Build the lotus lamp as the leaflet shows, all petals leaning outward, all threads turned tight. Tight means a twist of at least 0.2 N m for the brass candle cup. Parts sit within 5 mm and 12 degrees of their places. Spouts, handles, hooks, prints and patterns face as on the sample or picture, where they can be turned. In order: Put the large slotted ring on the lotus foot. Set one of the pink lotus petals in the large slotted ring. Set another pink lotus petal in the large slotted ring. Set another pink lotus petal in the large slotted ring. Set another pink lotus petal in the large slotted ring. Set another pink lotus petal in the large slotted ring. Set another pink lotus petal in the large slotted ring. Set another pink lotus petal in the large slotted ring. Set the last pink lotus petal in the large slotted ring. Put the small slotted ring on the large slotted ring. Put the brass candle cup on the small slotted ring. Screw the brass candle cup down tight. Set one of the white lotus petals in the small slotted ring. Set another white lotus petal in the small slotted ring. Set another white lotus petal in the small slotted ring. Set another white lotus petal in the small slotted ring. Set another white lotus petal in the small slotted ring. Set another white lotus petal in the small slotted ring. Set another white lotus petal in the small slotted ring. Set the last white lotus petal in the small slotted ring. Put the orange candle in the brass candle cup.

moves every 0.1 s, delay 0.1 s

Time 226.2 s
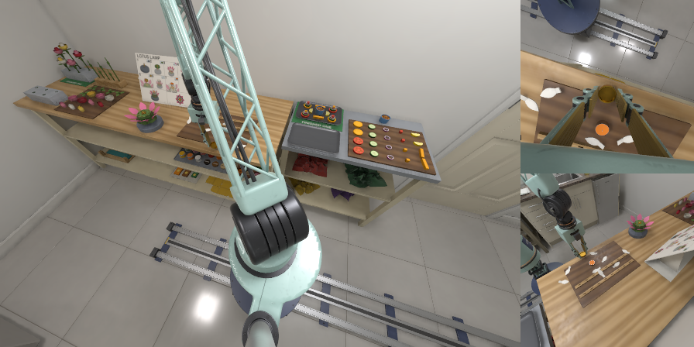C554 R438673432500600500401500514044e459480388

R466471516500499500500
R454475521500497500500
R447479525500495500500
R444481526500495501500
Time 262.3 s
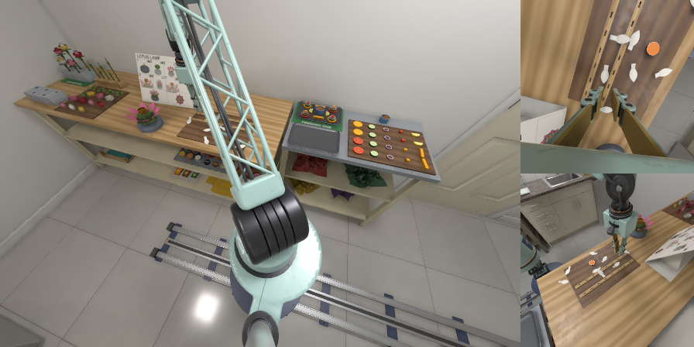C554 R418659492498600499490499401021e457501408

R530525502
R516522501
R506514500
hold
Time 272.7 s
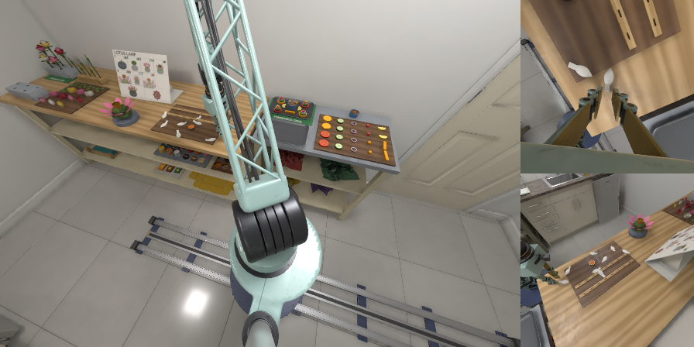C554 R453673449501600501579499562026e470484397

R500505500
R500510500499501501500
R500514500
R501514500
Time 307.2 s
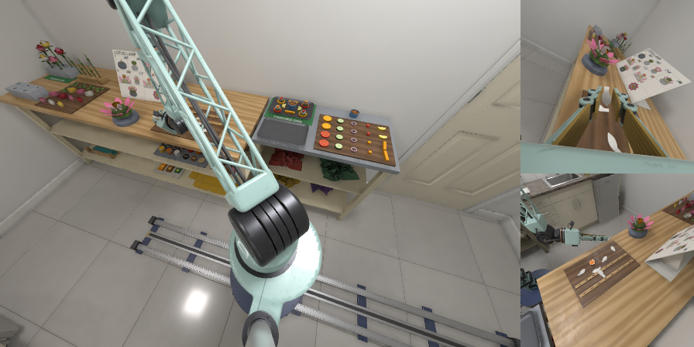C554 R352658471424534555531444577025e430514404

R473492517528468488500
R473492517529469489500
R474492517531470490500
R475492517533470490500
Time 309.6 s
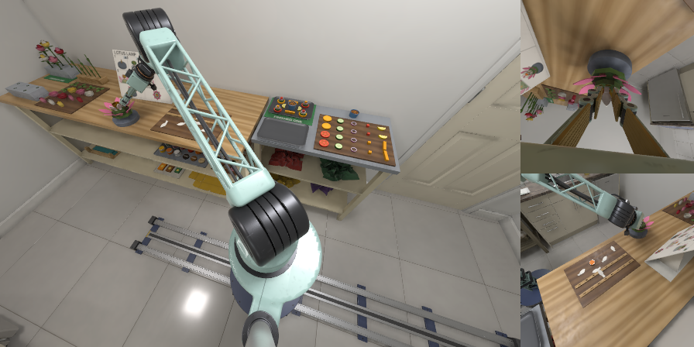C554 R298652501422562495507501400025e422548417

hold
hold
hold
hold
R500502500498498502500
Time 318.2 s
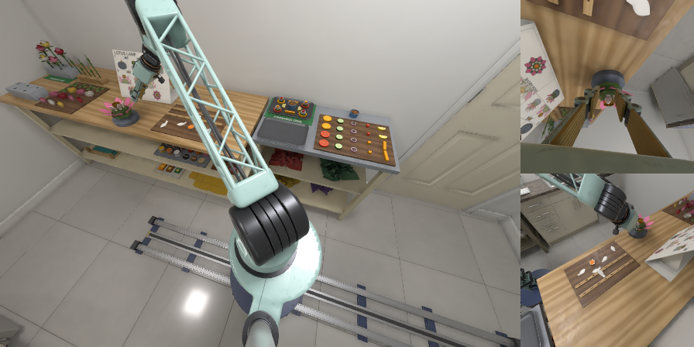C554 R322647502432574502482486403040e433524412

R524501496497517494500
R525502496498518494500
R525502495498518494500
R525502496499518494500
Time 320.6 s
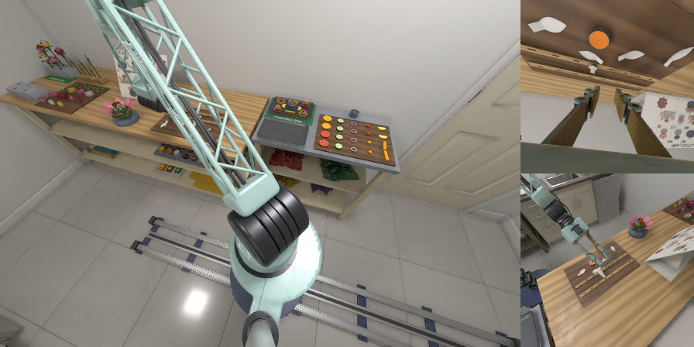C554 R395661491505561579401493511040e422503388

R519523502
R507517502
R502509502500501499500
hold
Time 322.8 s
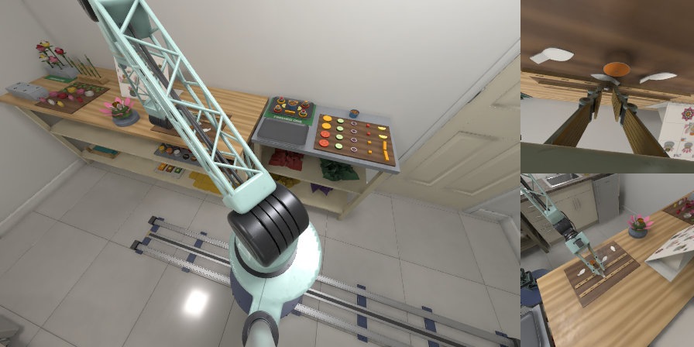C554 R402676494513556582402496519025e416517395

hold
hold
R499500500
R499493500
R499485499501501502500
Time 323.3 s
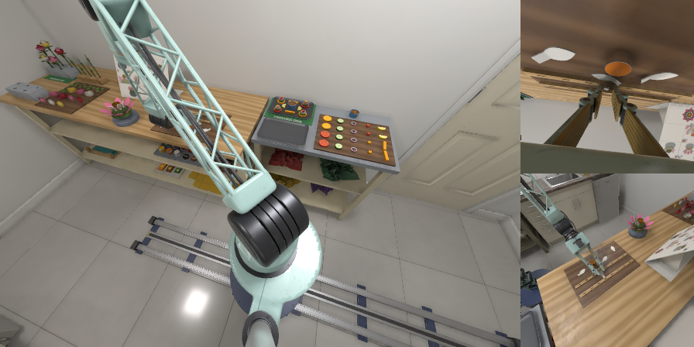C554 R402676494513556581402496519025e416516395

R497476497505507508500
R493474495509515515500
R489476493514523522500
R487480492518528527500
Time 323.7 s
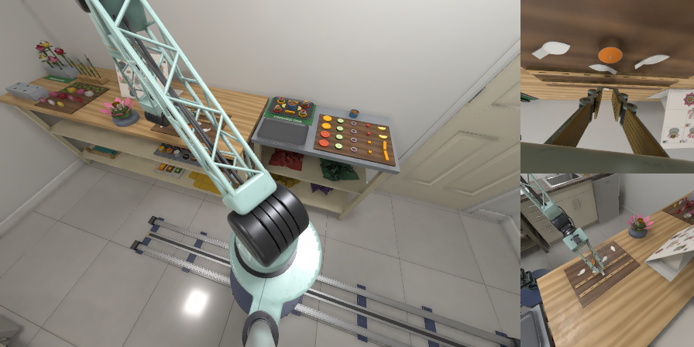C554 R400666492516552584407479531025e413512389

R486484491520529528500
R485485491520529528500
R484486490520530529500
R483486490520530529500
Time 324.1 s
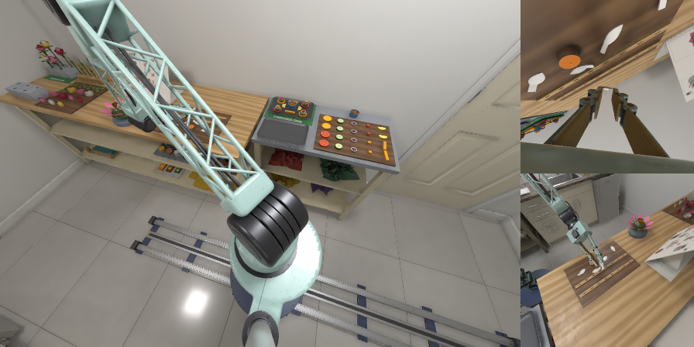C554 R394659489532540586444435551025e401519382

R482487490519529529500
R483487491519529529500
R484486491519529530500
R483486491519528529500
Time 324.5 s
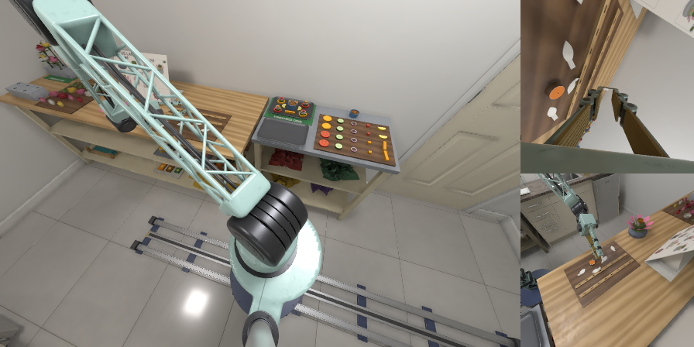C554 R387653485552535578500409542025e393526378

R484485491519528529500
R484486492518528529500
R485486493518528529500
R485485492518528529500
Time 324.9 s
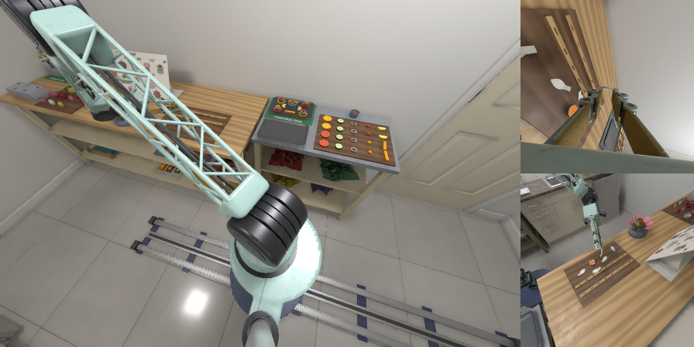C554 R380647481566542563550413505025e391529377

R487484492518527529500
R487483492518527529500
R486481491516524526500
R485480491513520522500
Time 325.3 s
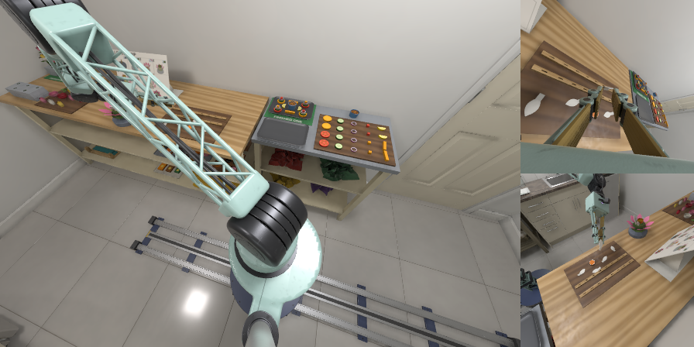C554 R373639476568557547574450455025e393525377

R487482491508512513500
R491486493503506506500
R495493496
hold
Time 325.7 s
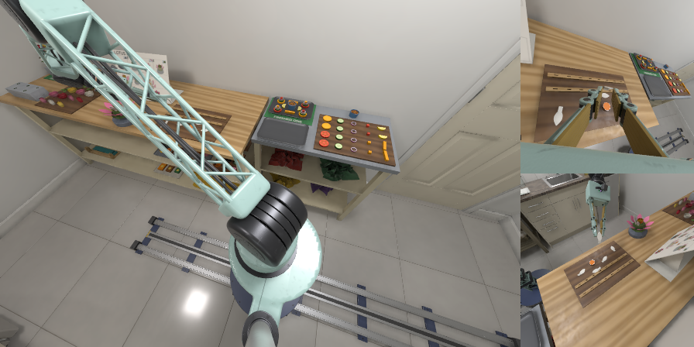C554 R369634474565562544573463443025e394521375

hold
hold
hold
B502500500
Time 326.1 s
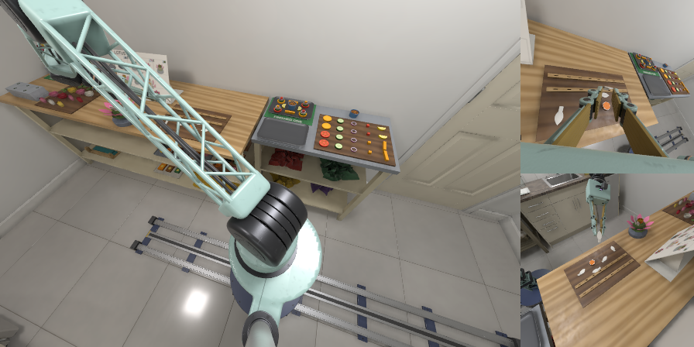C554 R369633474566562544573463443025e394521375

B508500500
B517500500
B527500500
B537500500
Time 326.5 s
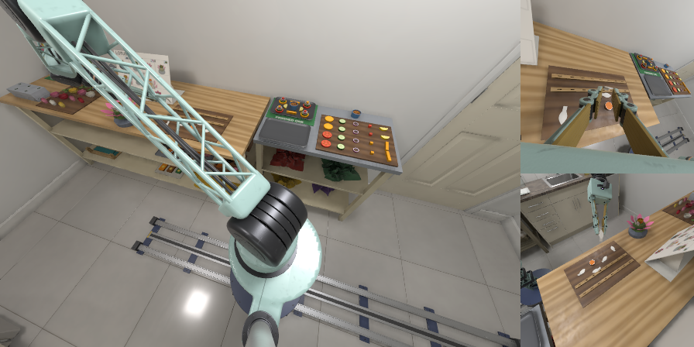C554 R368633473565562544573463443025e396521374

B545500500
B551501500
B556501500
R499500500 B561500500
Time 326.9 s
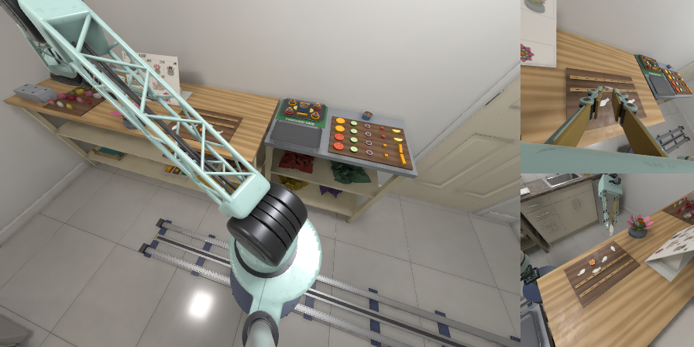C554 R368633474565562544573463443025e394521375

B565500499
B567501499
B567501500
B566501500
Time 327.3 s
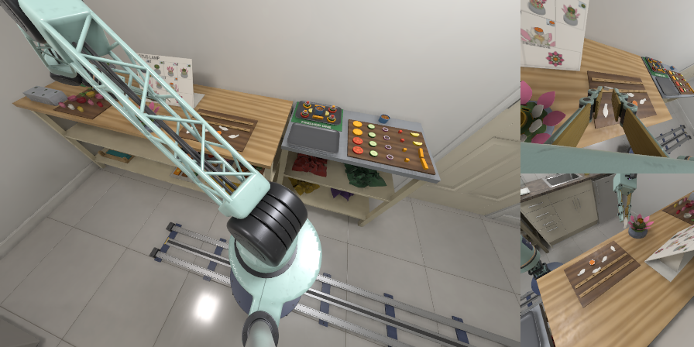C554 R368633474566562544573463443025e394521375

B565501500
B561500500
B556500500
B550501500
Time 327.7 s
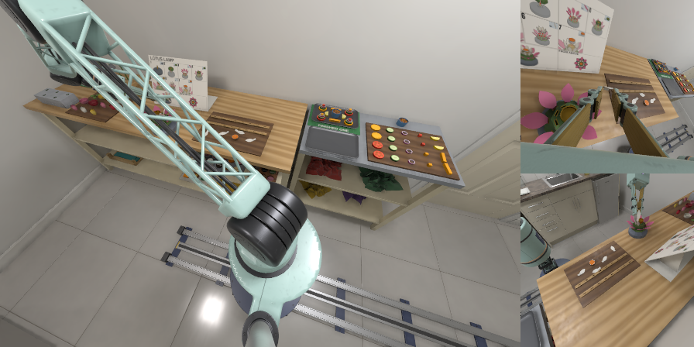C554 R369634474566561543573462443025e394521375

B543501500
B536500500
B527500500
B517500500
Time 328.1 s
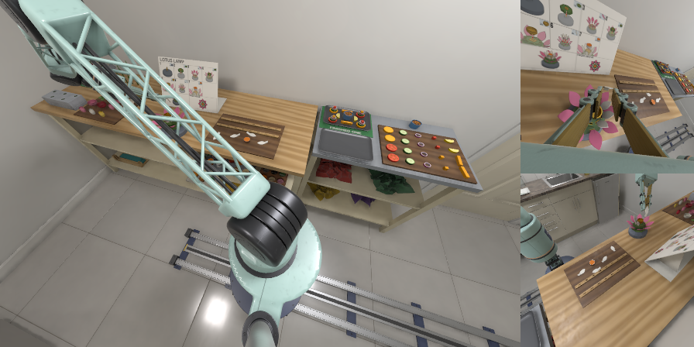C554 R369634474566561543573462443025e394522375

B508500500
R501500500501499501500
hold
hold
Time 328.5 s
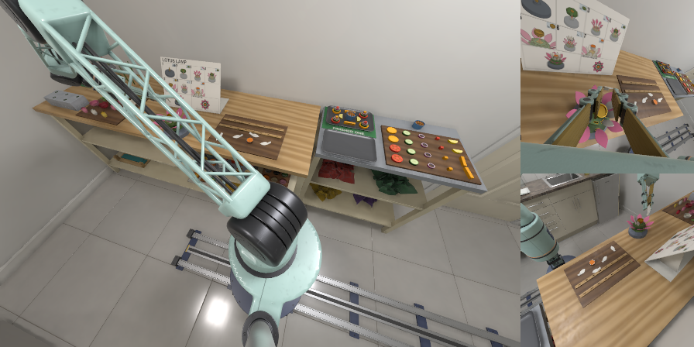C554 R368633474565561544573463443025e394521375

hold
hold
R497505498501503501500
R493510496502507503500
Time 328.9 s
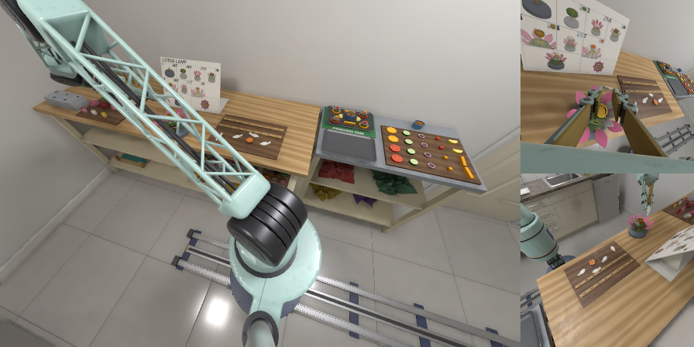C554 R368634473565562544573464442025e393521375

R489513494504515506500
R487512494506523510500
R485512494508530513500
R484512494509534515500
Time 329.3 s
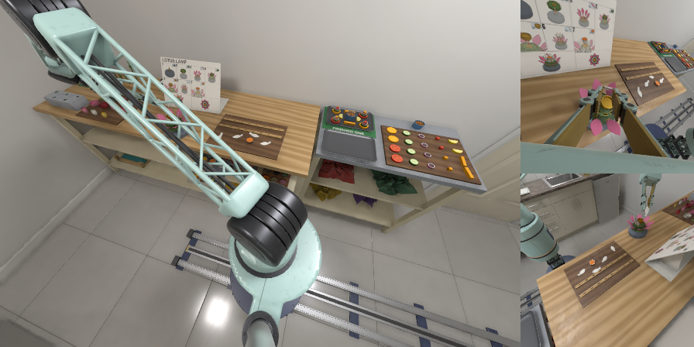C554 R363639471568568529555479419025e390533380

R485513494509534515500
R488515495508532514500
R493517497506526511500
R497519499504518508500
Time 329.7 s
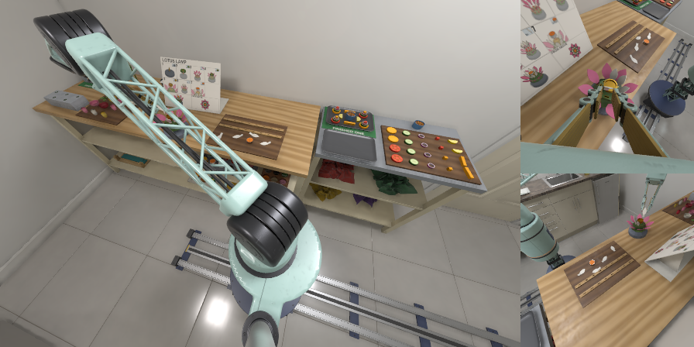C554 R357645469562578508516497401025e391545388

R499517500502510505500
R500514500
R500508500
R500502500
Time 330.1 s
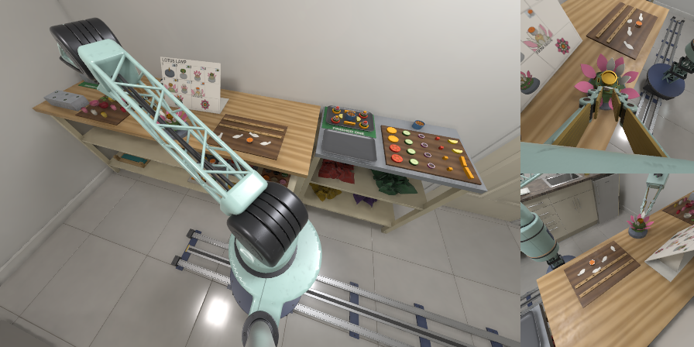C554 R357651468560580504508499400025e391548390

hold
hold
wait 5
R501500500
hold
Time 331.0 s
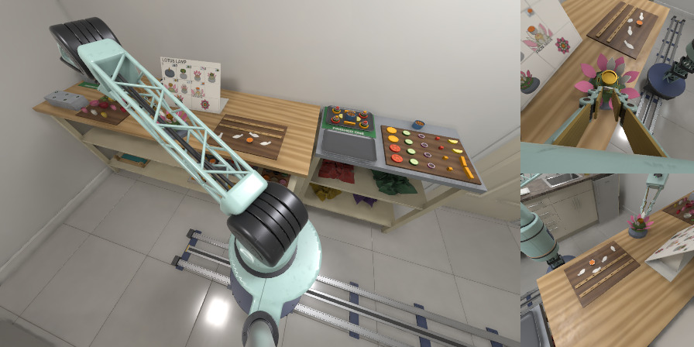C554 R357650469559580504508499400025e392548390

hold
hold
R500501500499501500500
R501503500496502500500
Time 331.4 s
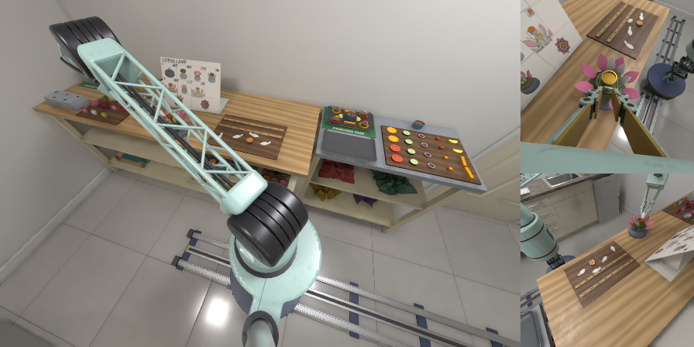C554 R357650469559580504508499400025e392548391

R501504500494503500500
R501504500495502499500
R501505500497501499500
R500506500
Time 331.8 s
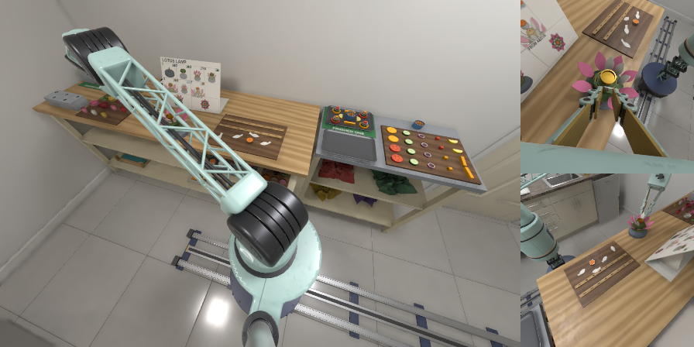C554 R358652469559580497505493400025e392555394

R500500500
R500500500500500501500
hold
hold
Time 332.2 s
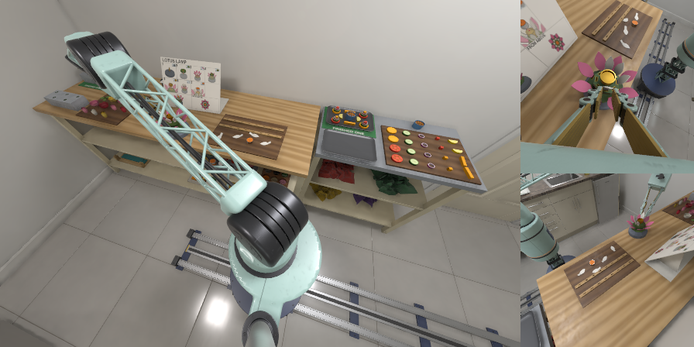C554 R358652469560580496505492400025e392555394

R500500500
hold
hold
R500502500
R500504500
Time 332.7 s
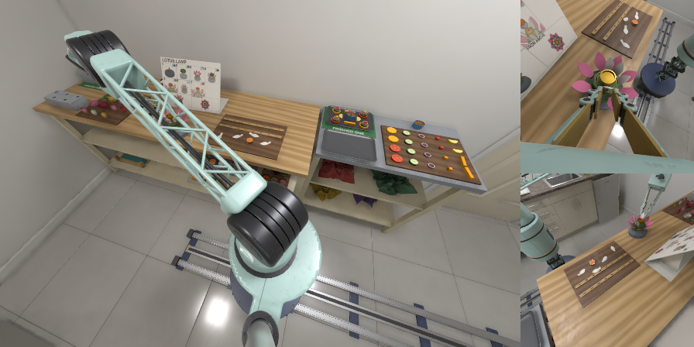C554 R358652469559580496505492400025e392555394

R500506500
R500508500
R500500500
R501500500
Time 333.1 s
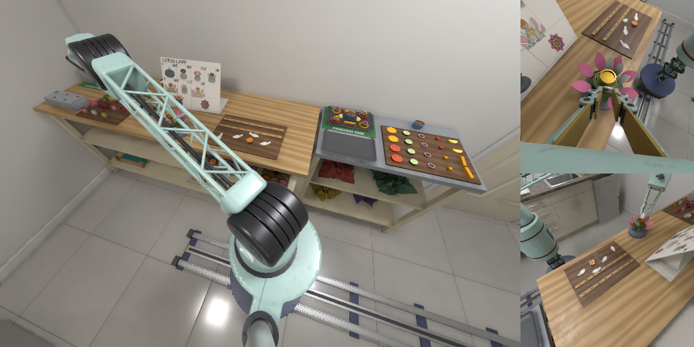C554 R357652468560580496505492400025e391557394

hold
hold
hold
hold
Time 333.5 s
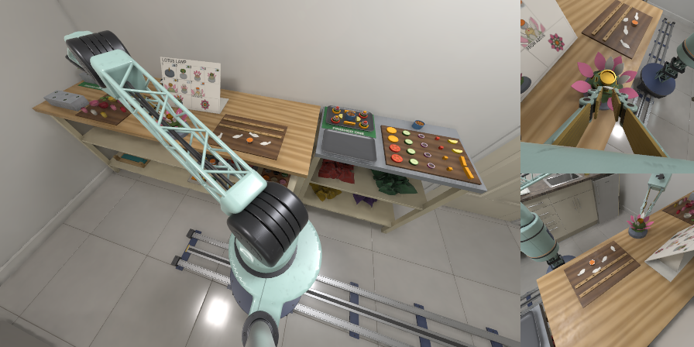C554 R358652468560580496505492400025e392555394

R501500501500500502500
R501500501500501504500
R501501501500502505500
R500504501
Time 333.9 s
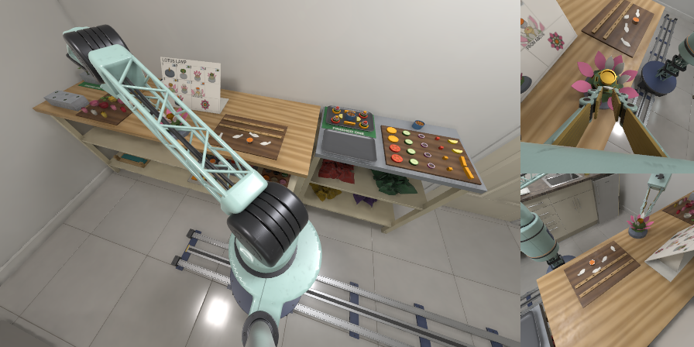C554 R358652469556583496504493400025e394550394

R500507501
R499501500500500500500
hold
R502500500
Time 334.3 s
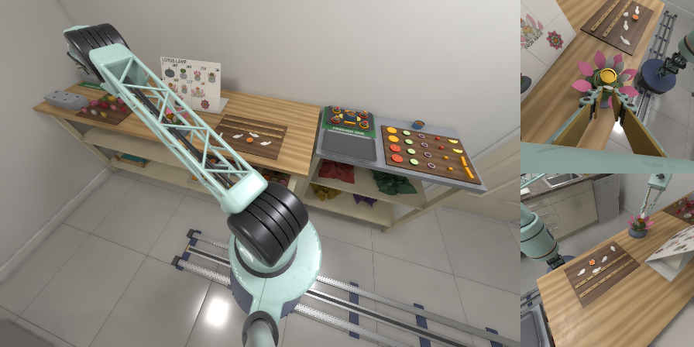C554 R358652469556583496504493400025e394551394

hold
hold
hold
hold
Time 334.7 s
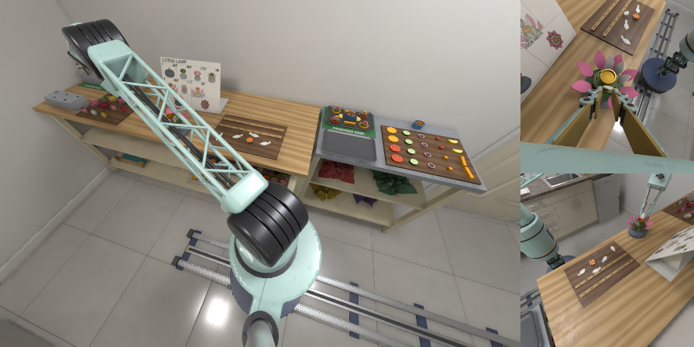C554 R358652469555583495503492400025e394550394

R500502500
R500504500
R500507500499500500500
R500500500500500500500
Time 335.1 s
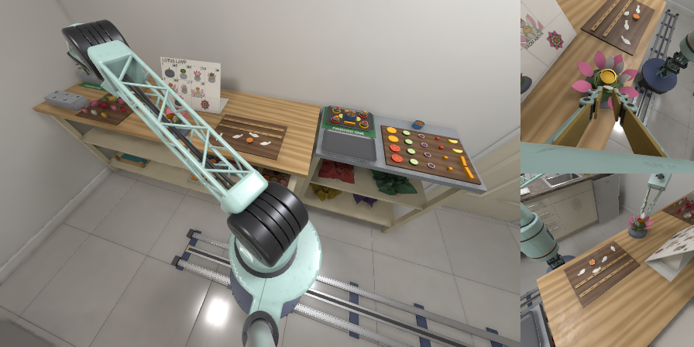C554 R358652469556583496504492400025e394551395

R500500500500500501500
hold
hold
hold
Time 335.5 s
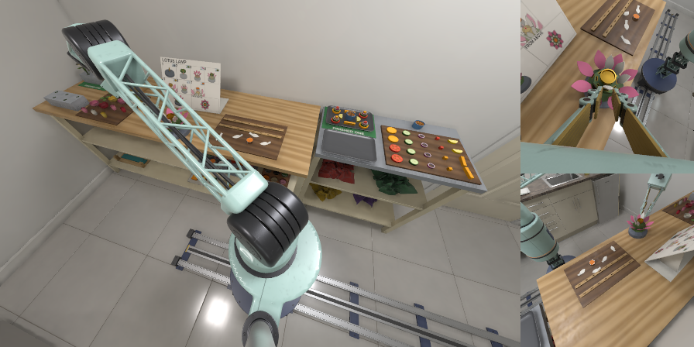C554 R358652469555583496504492400025e394550394

hold
hold
R499499501499500503500
R499498500499500506500
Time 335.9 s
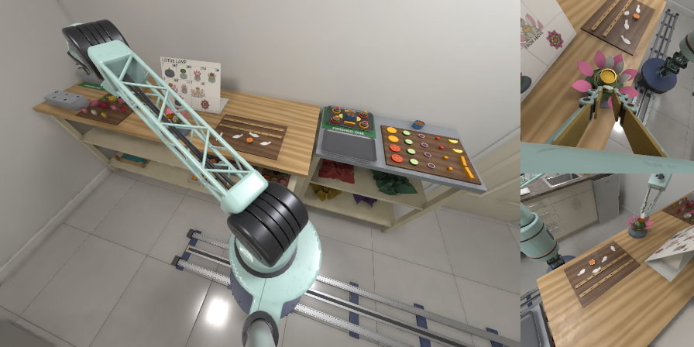C554 R358652469554584496504492400025e395549394

R499499500500500507500
R499502500500500505500
R499504500
R500506500
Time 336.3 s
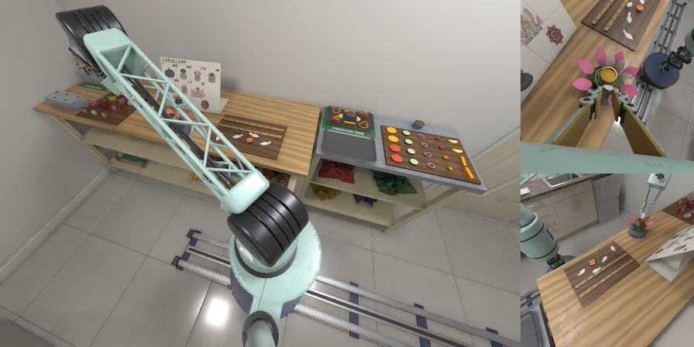C554 R357651469549587496505493400025e397543394

R500500500
R500500500
hold
hold
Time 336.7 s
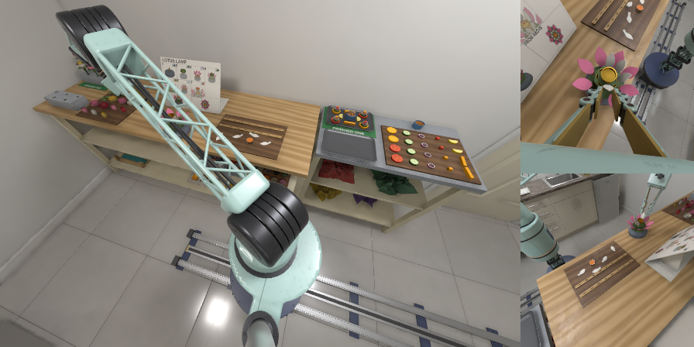C554 R358651469548587496505493400025e398542394

hold
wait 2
R500502500
R500504500
R500507500
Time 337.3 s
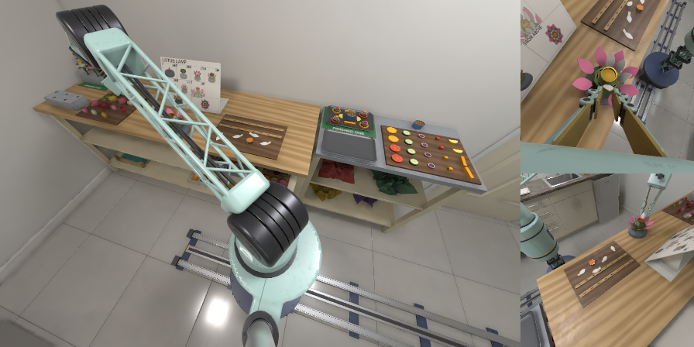C554 R357651469549587496504493400025e397543394

R500500500500500500500
hold
hold
hold
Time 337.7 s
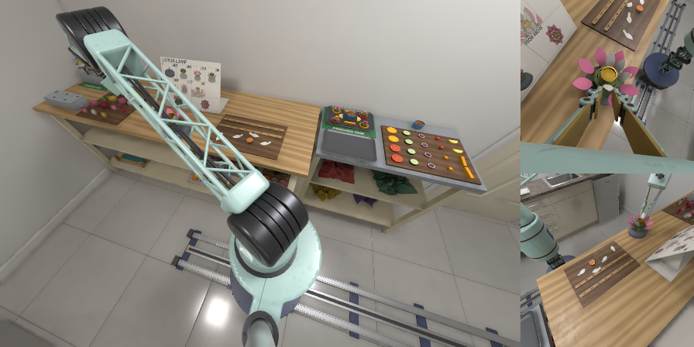C554 R358651469549587496505493400025e397543394

hold
hold
hold
R501500500500501503500
R502499500499501507500
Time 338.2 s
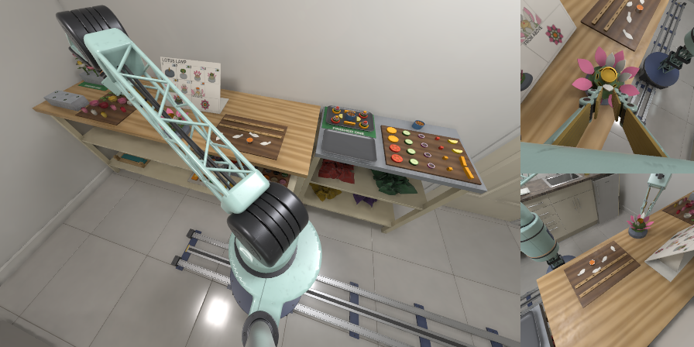C554 R358651469549587496504493400025e398542394

R504498500499501509500
R503499500499501509500
R503502500499501506500
R502505500
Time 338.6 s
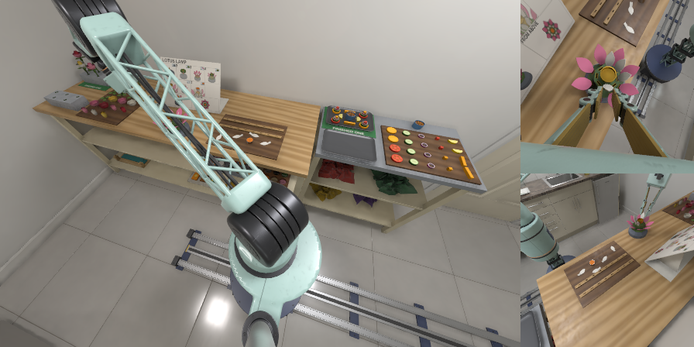C554 R359651469539592495504493400025e404531394

R500508500
R500501500
hold
hold
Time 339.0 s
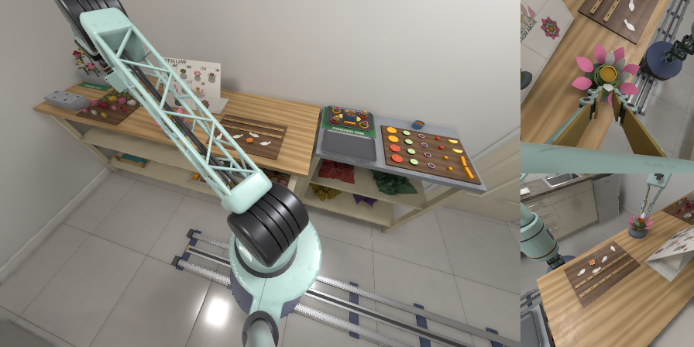C554 R359651469538592495504493400025e404531394

R500500500500500501500
hold
hold
R500502500
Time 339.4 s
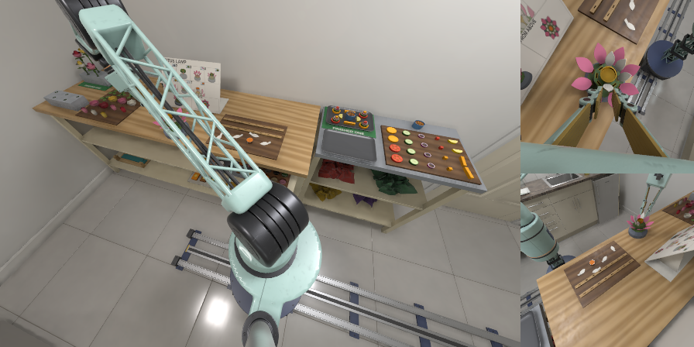C554 R359651469537593495504493400025e404531394

R500504500
R500506500
R500509500
R501500500
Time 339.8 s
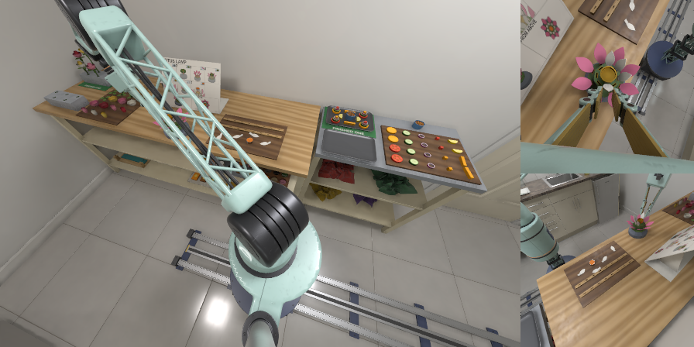C554 R358651469538592495504493400025e404532394

hold
hold
hold
hold
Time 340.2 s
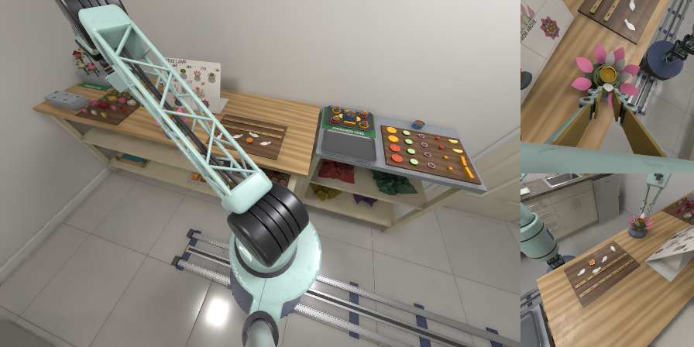C554 R359651469537593495504493400025e405530394

hold
R499498500500500503500
R499497500500500506500
R499496500500500508500
